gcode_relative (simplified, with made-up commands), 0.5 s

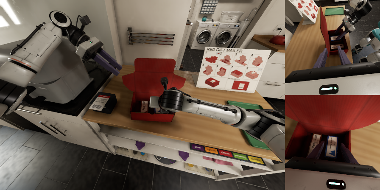R 509 -101 936, 61 -3 -79, -6 -100 0, 72. L 576 122 1119, -7 -71 -70, -100 7 3, 44. Base. Head 0 45. Camera 152 0 1364, 71 0 -70, 0 -100 0

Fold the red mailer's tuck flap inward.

T1 G91 G1 X-0.1 Y-0.5 Z25.8
